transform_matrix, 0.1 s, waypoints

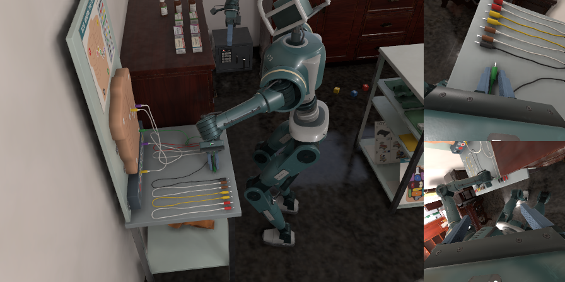R 324 -88 1177, -5 60 -80, 17 -79 -59, 110. L 315 305 756, -25 65 -72, 93 37 1, 19. Base. Camera -22 1460 2028, 21 -71 -68, -97 -24 -4
right matrix: 0.985 0.168 -0.050 0.324 0.164 -0.786 0.596 -0.088 0.061 -0.595 -0.802 1.177; gripper: 0.110
left matrix: -0.273 0.929 -0.250 0.315 0.667 0.370 0.647 0.305 0.693 0.010 -0.720 0.756; gripper: 0.019
base: 0.000 0.000 0.000

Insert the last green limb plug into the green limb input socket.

right matrix: 0.984 0.171 -0.052 0.324 0.168 -0.791 0.588 -0.087 0.059 -0.587 -0.808 1.178
left matrix: -0.273 0.929 -0.249 0.314 0.669 0.369 0.645 0.305 0.691 0.010 -0.722 0.754
